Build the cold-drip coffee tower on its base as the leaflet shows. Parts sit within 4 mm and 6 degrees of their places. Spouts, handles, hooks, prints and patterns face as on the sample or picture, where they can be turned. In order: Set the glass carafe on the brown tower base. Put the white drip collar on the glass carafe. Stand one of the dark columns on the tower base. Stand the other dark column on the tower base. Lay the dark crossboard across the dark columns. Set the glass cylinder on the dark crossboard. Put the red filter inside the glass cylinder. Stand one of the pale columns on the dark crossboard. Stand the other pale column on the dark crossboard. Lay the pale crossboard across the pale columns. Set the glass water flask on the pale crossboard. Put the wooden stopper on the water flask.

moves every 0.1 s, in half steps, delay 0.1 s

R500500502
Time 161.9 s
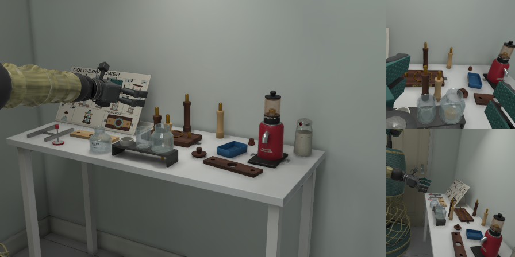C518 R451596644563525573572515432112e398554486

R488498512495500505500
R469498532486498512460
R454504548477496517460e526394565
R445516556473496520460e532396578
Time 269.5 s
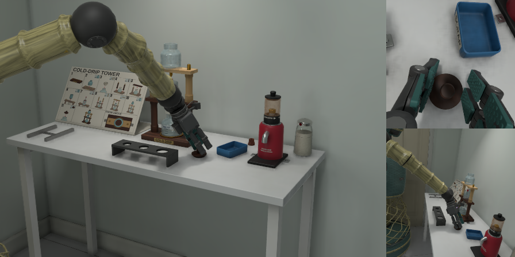C518 R507651675547585522543500410046e437534572

R500498502500500500460
R498500500500500500460
R498500500
hold
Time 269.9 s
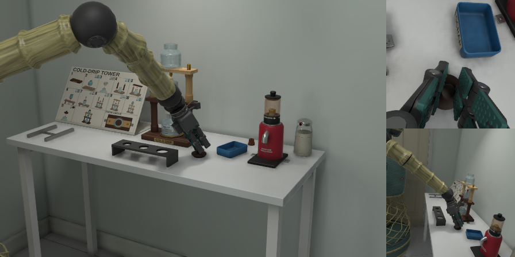C518 R507651675547585523543500410019e437534572

hold
R500488500
R500464500
R498436502500498500500
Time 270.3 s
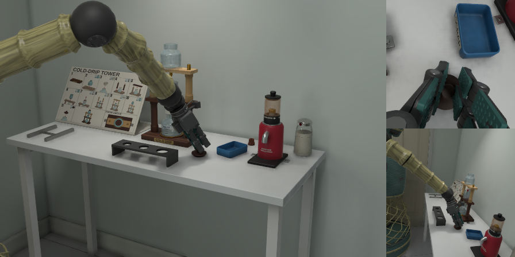C518 R507648675547585523543500410019e437532571

R498412502500496502500
R498398502500494502500
R500392502500494500500
R497392506500494500500
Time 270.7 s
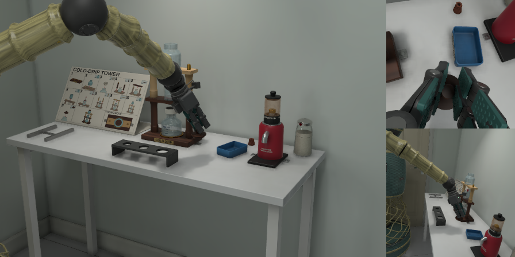C518 R507626676546585525547500412019e432523565

R492392513500494500500
R489394521498494500500
R486396526498494500500
R483400532500494500500
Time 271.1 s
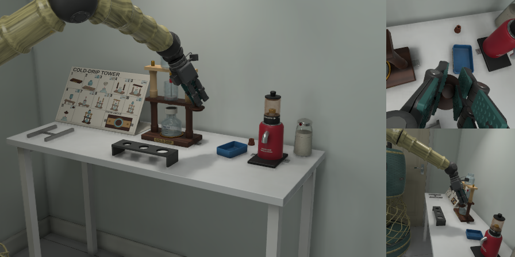C518 R504602680545585526551500414019e427515563

R480400537500494500500
R477402545500494500500
R472408552500494500500
R469412556500494500500
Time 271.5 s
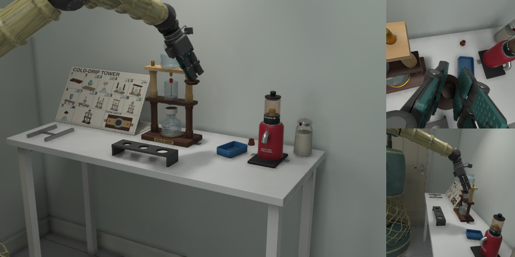C518 R499581689544585528555500416019e423508566

R466416560500494500500
R466420564500494500500
R463420567500494500500
R463422567500494500500
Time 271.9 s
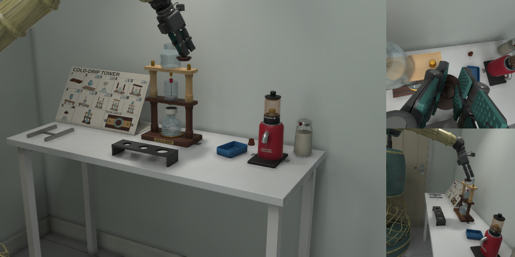C518 R492563703542586530559500419019e419502576

R463422567500494500500
R465428567500494500500
R463436569500494498500
R469466558502494498500
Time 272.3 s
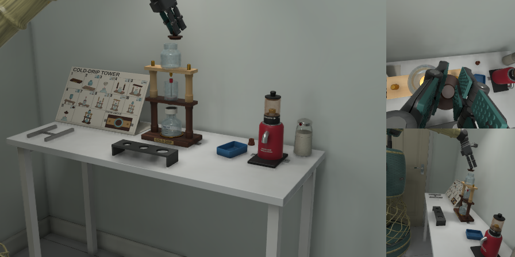C518 R484547718541586532562499422019e416497588

R477512541
R490540523500496500500
R497540508
R498524502
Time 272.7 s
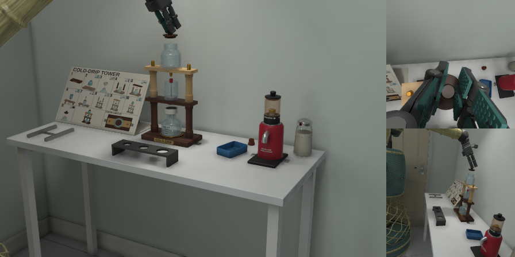C518 R480552724540586533565499424019e416498592

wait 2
R500500500
hold
R500502500
R504508503502500500500
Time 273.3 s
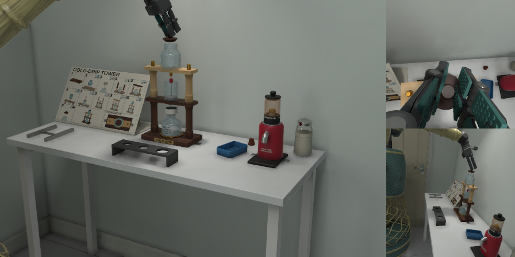C518 R480553724540585533565500424019e417499591

R504516503
R502518500
R500518500500500498500
R498520500
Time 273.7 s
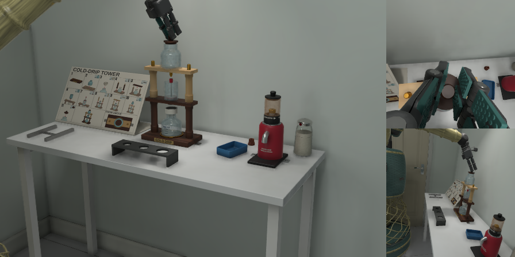C518 R481556724540585534565500424019e418499591

R500530502
R502538502
R502540502
hold
